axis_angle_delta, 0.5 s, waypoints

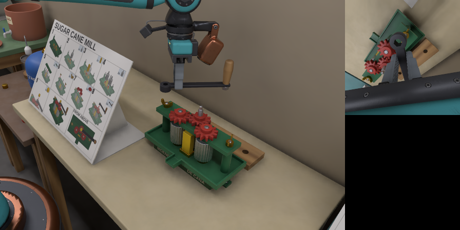R 619 -329 204, -6 -10 -99, 50 86 -12, 18. Base. Camera 172 -875 591, 51 64 -57, 80 -60 4

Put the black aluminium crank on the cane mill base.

position: 0.9 -9.8 4.3; rotation: 0.00 0.01 -1.00 41.5; gripper: 0.0
base: 0.0 0.0 -0.1
